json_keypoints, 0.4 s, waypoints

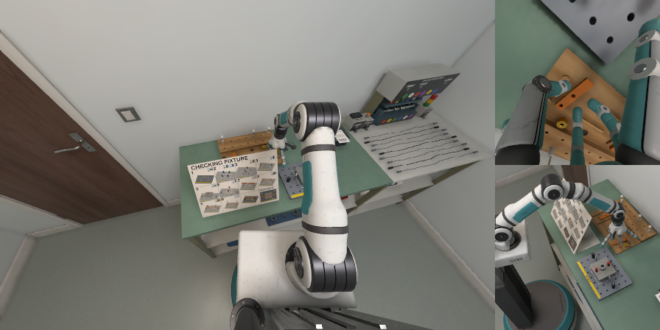R 684 13 64, 0 1 -100, -2 100 1, 39, tips 0 -31 147, 113 -37 129, 15 21 147, -15 21 147, -112 -37 130. Base. Camera 17 187 861, 59 0 -81, 0 -100 0
{"arm": {"points": [684.6, 12.2, 183.8, 684.7, -16.6, 63.6, 683.4, 42.3, 63.9], "thumb": [0.0, -30.6, 147.0], "index": [112.8, -36.7, 129.2], "middle": [15.2, 21.1, 147.1], "ring": [-15.1, 20.8, 147.2], "little": [-112.4, -36.9, 129.5]}, "base": [0.0, 0.0, 0.000]}

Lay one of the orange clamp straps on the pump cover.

{"arm": {"points": [698.1, 27.3, 164.4, 701.3, 4.2, 44.3, 694.3, 50.8, 44.4], "thumb": [0.0, -22.9, 143.3], "index": [111.5, -36.6, 129.4], "middle": [11.2, 14.5, 143.8], "ring": [-11.1, 14.7, 143.8], "little": [-112.2, -35.8, 129.7]}}
